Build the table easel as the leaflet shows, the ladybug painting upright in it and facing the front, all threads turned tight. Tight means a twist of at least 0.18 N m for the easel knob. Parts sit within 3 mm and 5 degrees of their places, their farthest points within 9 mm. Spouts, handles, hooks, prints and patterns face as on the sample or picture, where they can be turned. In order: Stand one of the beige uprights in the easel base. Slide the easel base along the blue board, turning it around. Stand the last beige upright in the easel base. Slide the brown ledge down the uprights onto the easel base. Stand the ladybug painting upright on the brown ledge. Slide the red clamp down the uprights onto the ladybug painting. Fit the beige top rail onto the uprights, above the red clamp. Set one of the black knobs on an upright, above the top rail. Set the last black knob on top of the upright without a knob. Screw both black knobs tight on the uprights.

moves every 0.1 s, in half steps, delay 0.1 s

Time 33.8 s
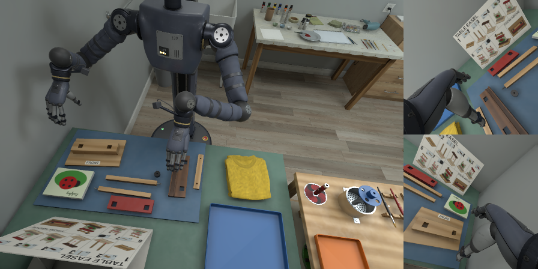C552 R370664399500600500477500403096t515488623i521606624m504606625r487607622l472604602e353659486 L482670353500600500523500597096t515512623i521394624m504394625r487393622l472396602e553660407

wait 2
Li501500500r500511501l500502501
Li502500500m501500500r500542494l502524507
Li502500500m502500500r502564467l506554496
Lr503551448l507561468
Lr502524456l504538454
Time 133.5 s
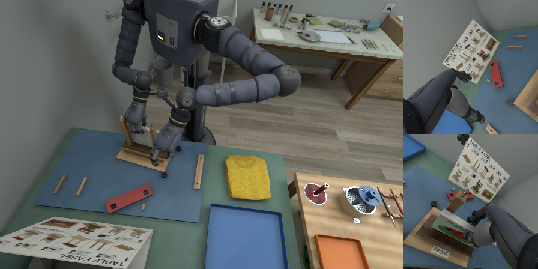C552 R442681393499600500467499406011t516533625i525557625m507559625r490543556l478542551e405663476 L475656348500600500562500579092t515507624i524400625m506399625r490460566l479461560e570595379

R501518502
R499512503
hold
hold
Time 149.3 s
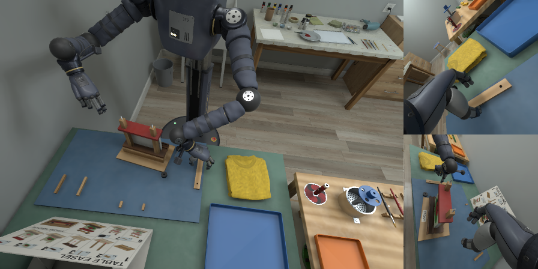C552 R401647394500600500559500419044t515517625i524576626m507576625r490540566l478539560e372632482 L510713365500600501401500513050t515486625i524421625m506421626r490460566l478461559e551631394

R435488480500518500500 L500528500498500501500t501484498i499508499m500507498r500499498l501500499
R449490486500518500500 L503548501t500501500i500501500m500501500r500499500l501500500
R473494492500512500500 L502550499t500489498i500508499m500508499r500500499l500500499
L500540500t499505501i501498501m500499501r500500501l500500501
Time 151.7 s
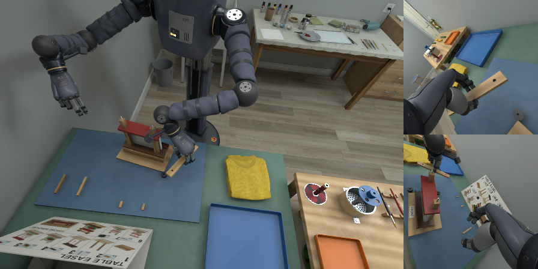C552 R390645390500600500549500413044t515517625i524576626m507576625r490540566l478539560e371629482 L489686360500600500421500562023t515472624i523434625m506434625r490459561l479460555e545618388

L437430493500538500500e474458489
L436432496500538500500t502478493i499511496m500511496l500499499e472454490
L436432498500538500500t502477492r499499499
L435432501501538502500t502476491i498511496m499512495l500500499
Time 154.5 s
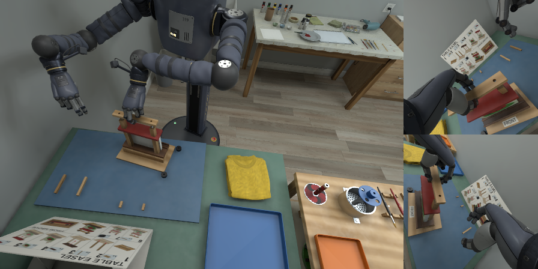C552 R390645390500600500549500413044t515517625i524576626m507576625r490540566l478539560e371629482 L440654388501600499526501596022t515472624i523435625m506435625r490457556l478458551e523598386

L503500501499504503500
hold
hold
hold
L499502498
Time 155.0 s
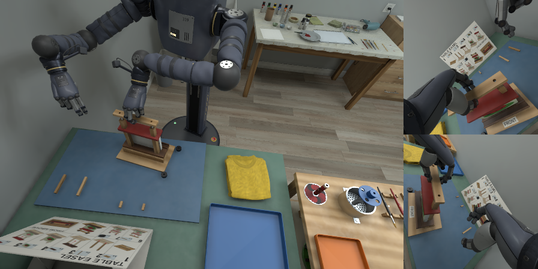C552 R390645390500600500549500413044t515517625i524576626m507576625r490540566l478539560e371629482 L441654388500600498528502596022t515472624i523435625m506435625r490457556l478458551e524598386

L499504498
L500506500
L501508502
L500512500
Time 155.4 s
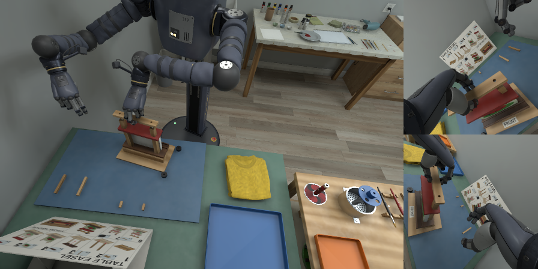C552 R390645390500600500549500413044t515517625i524576626m507576625r490540566l478539560e371629482 L441655388500600498528502596022t515472624i523435625m506435625r490457556l478458551e524599386

L498514501
hold
hold
hold
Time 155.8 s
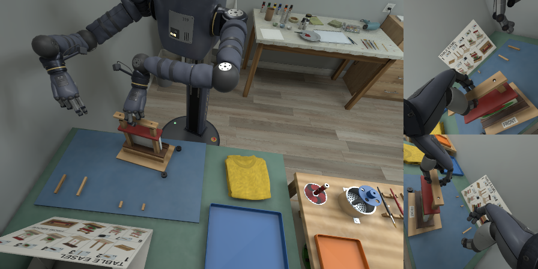C552 R390645390500600500549500413044t515517625i524576626m507576625r490540566l478539560e371629482 L440657388500600498528502596022t515472624i523435625m506435625r490457556l478458551e524600386

L500514500
L500526500501500497500
L500520500
hold
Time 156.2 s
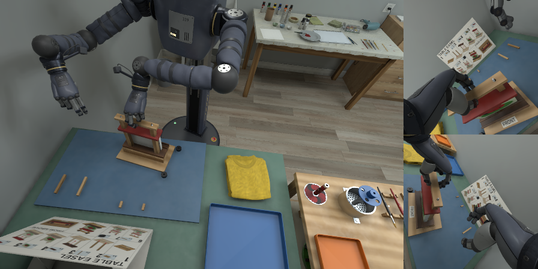C552 R390645390500600500549500413044t515517625i524576626m507576625r490540566l478539560e371629482 L440661388501600499528501596022t515472624i523435625m506435625r490457556l478458551e524602386

hold
Lt502475491i499512496m500512495
Lt500491498i500504499m500504499
L500500500t500501500i500499500m500499500
L500494500t500502500i499498500m499498500
L500466500500502500500t500503500i499497500m500497500
L502430499500506500500t500503500i500496500m500496500e511454494
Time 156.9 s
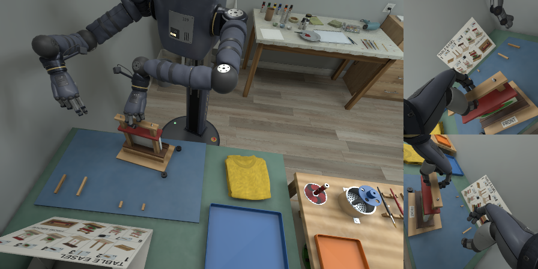C552 R390645390500600500549500413044t515517625i524576626m507576625r490540566l478539560e371629482 L440660388501600499528501596026t515474624i524433625m506433625r490457556l478458551e523602386

L509404491500516500500t500510500i500491500m500491500r500502503l500501504
L517402482500526500500t500508500i501493500m500493500r500501503l500501503
L539428459500530500500r500502506l501502506
L556470440502530499500t500501500r500501503l500500503
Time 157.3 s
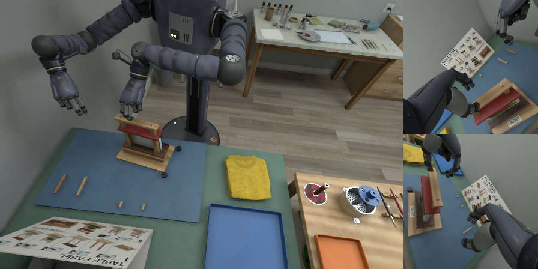C552 R390645390500600500549500413044t515517625i524576626m507576625r490540566l478539560e371630481 L442643386501600498539501592042t515482624i523425625m506425625r490458558l478459553e529592385

L562520433503530501500r500500502l500500503e598510502
L557558437501530502500r500500502l500500502
L549584448500530500500
L542594455500530500500r500500502
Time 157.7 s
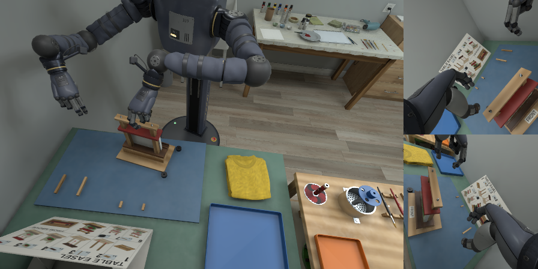C552 R390645390500600500549500413044t515517625i524576626m507576625r490540566l478539560e371630482 L455647371500600499561500580044t515483624i524424625m506424625r490459563l478460558e553596386

L536598460500530500500r500500502l501500501
L532600467500530500500e533538512
L526604472501530502500l501500501e524532510
L522606477501530502500r500501501l500501501
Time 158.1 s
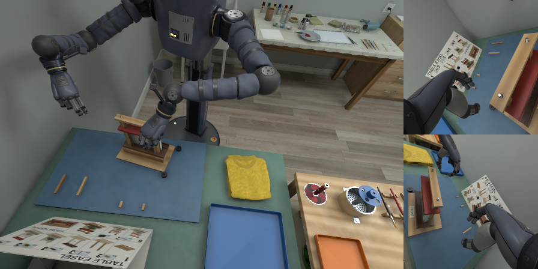C552 R390645390500600500549500413044t515517625i524576626m507576625r490540566l478539560e371629482 L462665364501600500575500566044t515483624i524424625m506424625r490459565l479460559e560603388

L519608481500530500500
L515608485500530500500r500501501
L511610487498530501500
L509608491498530501500e469536501
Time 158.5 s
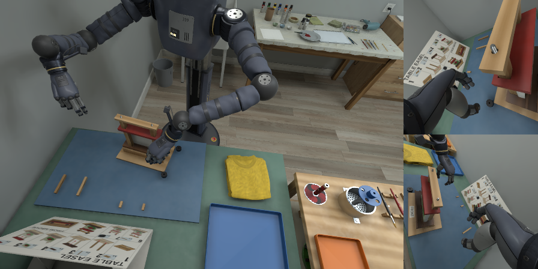C552 R390645390500600500549500413044t515517625i524576626m507576625r490540566l478539560e371629482 L466689360501600500588499548044t515483624i524424625m506424625r490460566l478461560e560611389

L506602494500530500500
L503588496501528502500
L500554500501518502500
L500518500498508501500
